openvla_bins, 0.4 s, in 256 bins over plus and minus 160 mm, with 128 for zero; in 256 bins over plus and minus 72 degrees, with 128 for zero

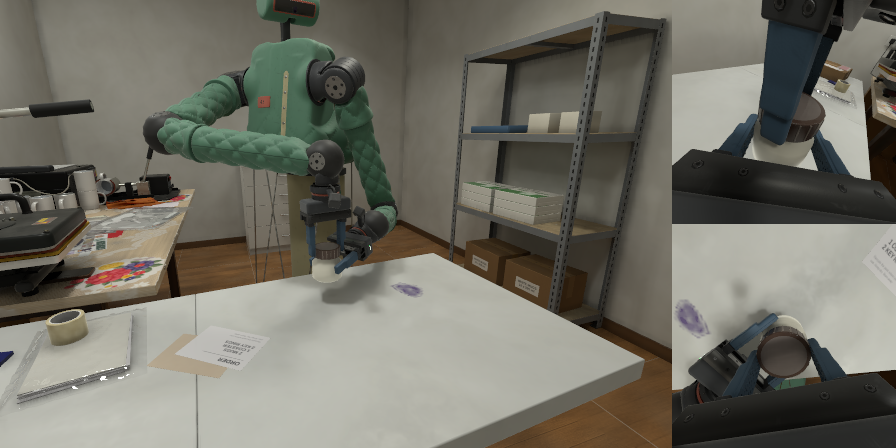R -23 58 820, 1 96 27, -88 14 -46, 65. L -23 97 829, -62 44 -65, -77 -16 62, 70. Camera 1134, -2 -96 -26

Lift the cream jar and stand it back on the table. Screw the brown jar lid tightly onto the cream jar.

127 127 127 129 141 132 116 128 128 128 128 128 128 130
